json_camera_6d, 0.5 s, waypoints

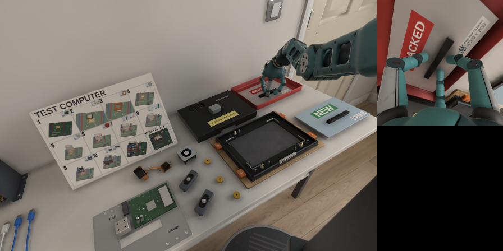R 404 -165 901, 13 73 67, 43 57 -70, 39, tips 0 -37 152, 20 12 152, -21 12 152. Base. Camera 559, -13 -73 -67
{"arm": {"position": [0.404, -0.165, 0.901], "rotation": [0.892, -0.383, 0.241, 0.433, 0.570, -0.699], "gripper": 0.039, "thumb": [0.000, -0.037, 0.152], "index": [0.020, 0.012, 0.152], "middle": [-0.021, 0.012, 0.152]}, "base": [0.000, 0.000, 0.000]}

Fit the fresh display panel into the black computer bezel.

{"arm": {"position": [0.410, -0.188, 0.862], "rotation": [0.892, -0.384, 0.239, 0.432, 0.566, -0.703], "gripper": 0.047, "thumb": [0.000, -0.032, 0.153], "index": [0.027, 0.016, 0.152], "middle": [-0.027, 0.016, 0.152]}, "base": [-0.001, 0.000, 0.000]}
